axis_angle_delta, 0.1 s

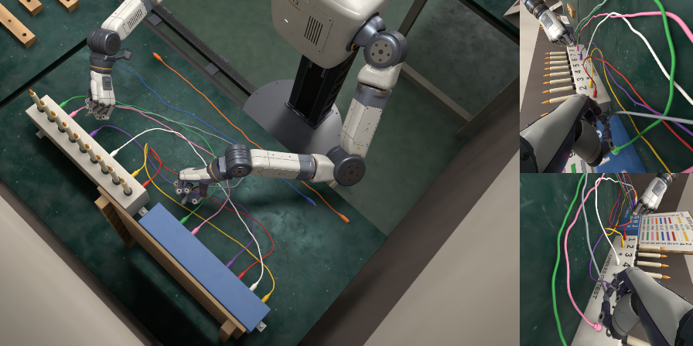R 673 -335 64, 70 -19 -69, 21 98 -5, 1, tips 17 36 106, 18 59 108, 6 45 62, -10 43 56, -22 42 51. L 671 65 65, 72 21 -66, -19 98 11, 1, tips 17 -35 107, 18 -58 109, 6 -46 63, -10 -43 56, -22 -42 50. Base. Camera 933 434 1490, -31 -18 -93, -68 73 9

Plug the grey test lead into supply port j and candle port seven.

right position: 2.1 0.3 -0.5; rotation: -0.06 -0.17 0.98 8.6; gripper: 0.0; thumb: 0.2 1.0 -0.5; index: 0.2 -0.9 -0.5; middle: 0.0 0.0 0.0; ring: 0.0 0.0 0.0; little: 0.0 0.0 0.0
left position: 2.0 -0.8 -0.7; rotation: 0.07 0.07 -1.00 7.5; gripper: 0.0; thumb: 0.3 -1.6 -0.9; index: 0.3 1.5 -0.9; middle: 0.0 0.0 0.0; ring: 0.0 0.1 0.0; little: 0.0 0.0 0.0
